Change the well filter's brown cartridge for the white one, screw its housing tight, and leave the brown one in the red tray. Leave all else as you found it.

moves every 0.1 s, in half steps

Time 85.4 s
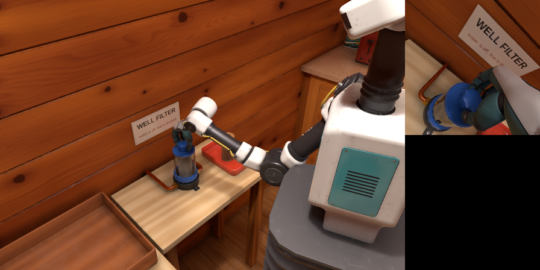C536 R474689497499600500433500574038t515521624i522574626m504573626r487566621l472568610e552669438

R499500499500618497500t504529491m500489497
R500500500500618497500i499481495
R500500500500618497500t503530491
R500500500500616497500
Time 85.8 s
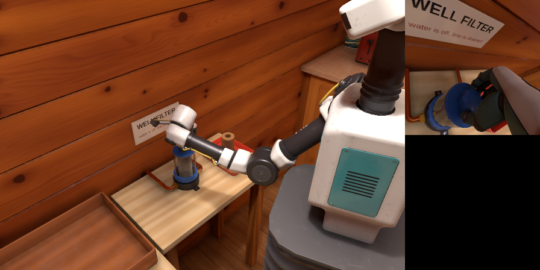C536 R473689497499600500497500600038t516520624i521574625m503572625r487566621l472568610e540661434

R501500499500610497500
R503500500500596497500t504532490
R504500499500574497500
R504498499499544499500
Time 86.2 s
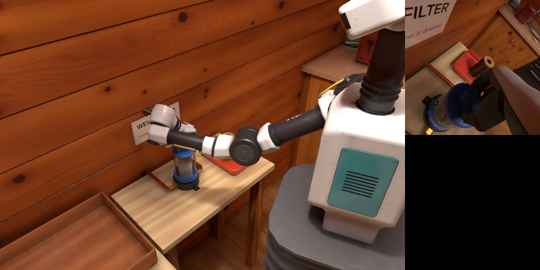C536 R473689498499600501565500576038t514520624i521574625m503573625r487566621l472568610e528646440

R504498499499520499500
R504498499499506499500
hold
hold
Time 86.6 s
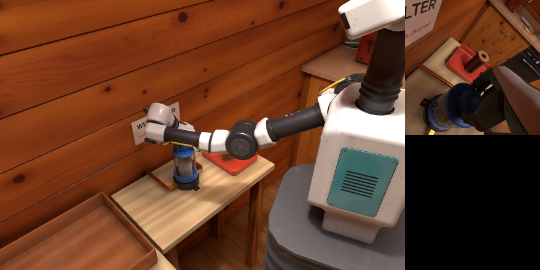C536 R473689498499600500572500569038t514520624i521574625m503573625r487566621l472568610e526643442

Rt503523494i500486497m501492498
R504496499499498499500t501507499i500496500m500498500
R503494497499482499500t500499500i500501500m500501500r500501500l500501500
R503496497500460500500t500497500i500504500m500504500r500504500l500504500
R500498497500430500500t500495500i500506500m500506500r500507500l500507500
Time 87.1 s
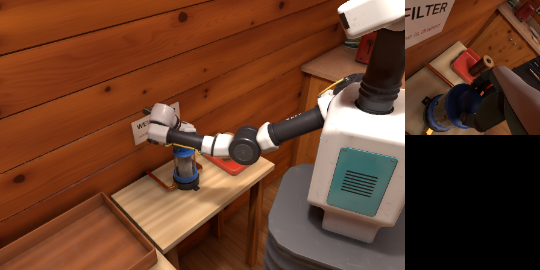C536 R473689498499600500559500581045t515516624i521576626m503575626r487569621l472571610e528647440

R502498496500408500500t499490500i500510500m500511500r500513500l501514500
R503496494501390499500t500492500i500505500m501507500r500513500
R503496494503384500500t500497500l500508499
R502496496501380501500
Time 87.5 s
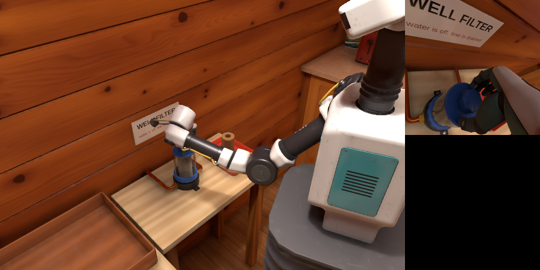C536 R473689497500600500488500599059t515509624i521583626m504583626r487582621l473584609e541662434

R500496497500380500500t500502500l500502500
R499494499500382500500l500501500
R499496499500380500500
R500496497501378501500
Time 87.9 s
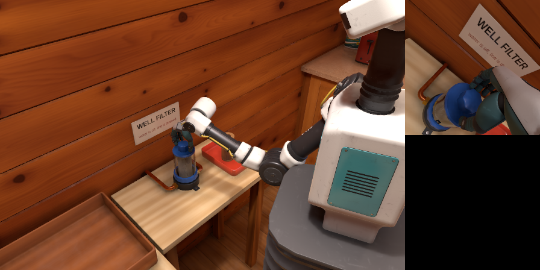C536 R473689498500600500419500559058t515511624i521583626m504583626r487583621l473585609e553669440

R502496496500380500500
R502494496500380500500
R500494497497376500500
R501494499497376500500
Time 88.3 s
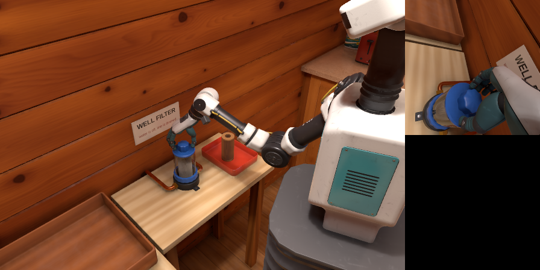C536 R473690497500600501402501479058t515511624i521583626m504583626r487583621l472585609e557665457

R501494499497378500500
R501494499497388500500
R501492499497400500500
R502492496499414501500
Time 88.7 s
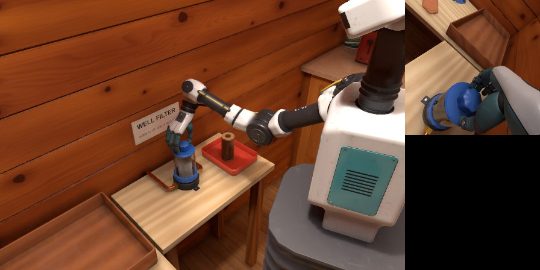C536 R473690498500600500441500419058t515511624i521583626m504583626r487583621l472585609e546650468

R502494496499434501500
R503496497500450500500
R503496497500472500500
hold
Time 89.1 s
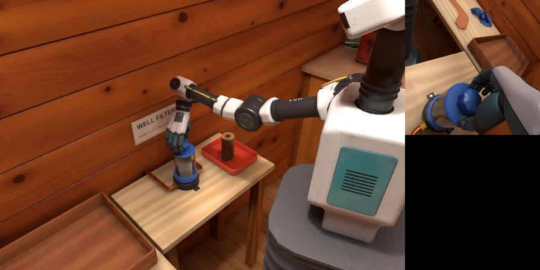C536 R473690498500600500468500405058t515511624i521583626m504583626r487583621l472585609e536637469

hold
R503494497
hold
hold
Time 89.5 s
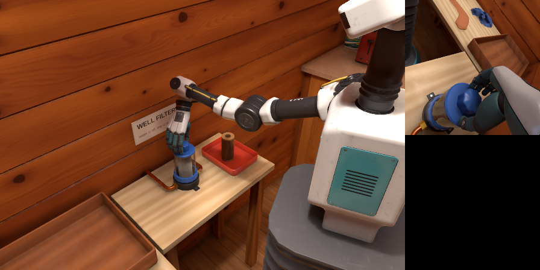C536 R473689498500600500468500405058t515511624i521583626m504583626r487583621l472585609e536637469

R502498496500504500500t500512500i500488500m500488500r500488500l500488500
R502498496500508500500
R503498497500514500500t500511500i500488500m500487500r500488500l500489500
R503496497500520500500t500498500i500499500m500497500
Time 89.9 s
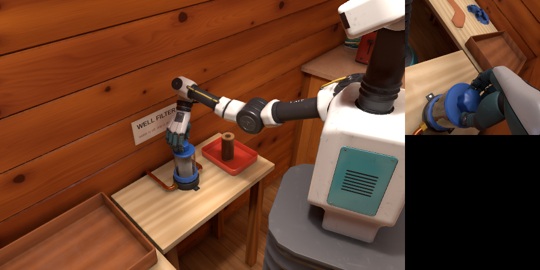C536 R473689497500600500462500408041t514518625i521574626m504573627r487570622l472572609e538639469

R503496497501536499500t502514497i499491498m500496498r500496500l500496500
R501498499501554499500t504530491i499484495m500492496
R501498499501576501500t505541485i499477493m500488495
R502498496501590501500t505539486
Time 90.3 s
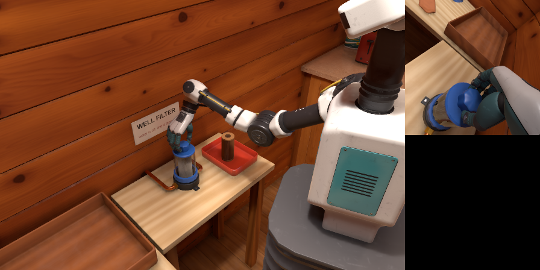C536 R474690498500600500428500431038t514521624i522574625m504573625r487567622l472569609e547651468

R502498496500606500500t505539486i499474493m501486496r500498500l500498500
R499498496500618500500
R499498496500626500500t505537486
R499498496500626500500t505536487i498476493
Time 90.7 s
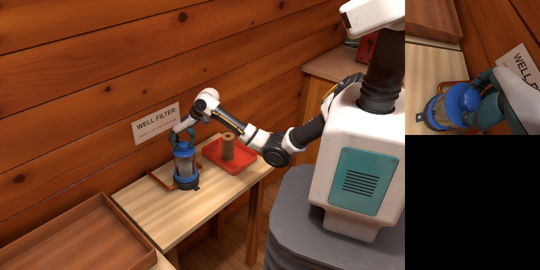C536 R474690498500600500400500504038t514521624i523574626m505573626r487565622l472568609e558666457

R499500496500626500500t505533489i498478494m500487496
R499500499501624499500t505531490i498479495m500488497
R499500499501624499500t505530491i498480495
R499500499500624497500t505529491m500489497
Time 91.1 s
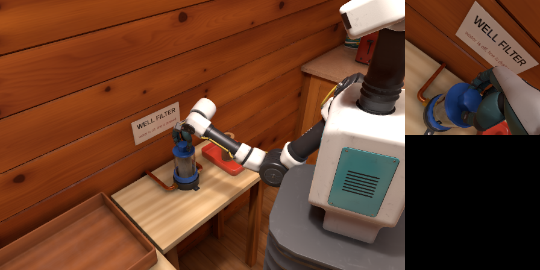C536 R473690497499600500437500578038t514521624i522574626m504573626r487565622l472568609e553669439

R499500499500622497500t505528492i498481495
R500500500500622497500
R501500499500624497500t504528492m500490497
R501500499500618497500
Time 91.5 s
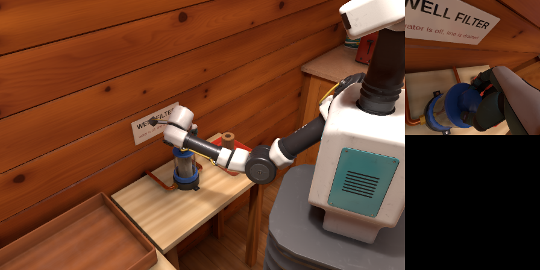C536 R473690498499600500516501599038t515520624i521573626m504572626r487565622l472568609e540661434

R500500497500612497500t504530491
R501500499500596497500
R501498499500574497500t505531490i499480495m501490497
R503498497499546499500
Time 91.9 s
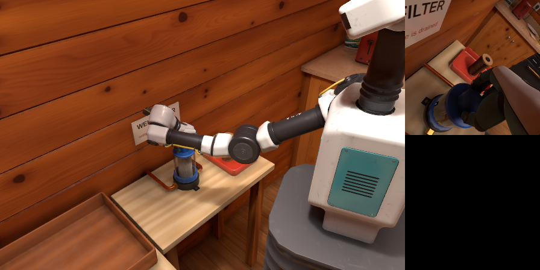C536 R473690498499600501569500573038t514520624i521573626m504573626r487565622l472568609e528646440

R503498497499520499500
Rt506532490m500489497
hold
Rt506533490
